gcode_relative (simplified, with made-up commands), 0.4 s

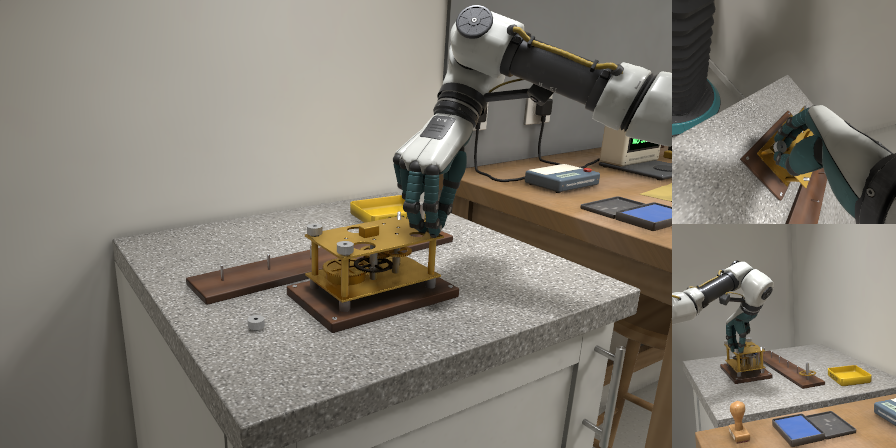R 439 -408 976, 1 0 -100, 24 97 1, 12, tips 14 34 124, 25 60 126, 6 60 125, -10 42 56, -22 42 51. Base. Camera 198 306 1227, 45 -83 -32, -88 -48 0

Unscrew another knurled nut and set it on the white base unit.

G91 G1 X-0.3 Y0.5 Z0.1 A-0.2 B-0.2 C-15.7 S16.9
M100 (thumb) -1.7 -14.6 3.0
M100 (index) 1.6 13.0 2.9
M100 (middle) 0.3 7.9 2.1
M100 (ring) 0.1 -1.0 0.1
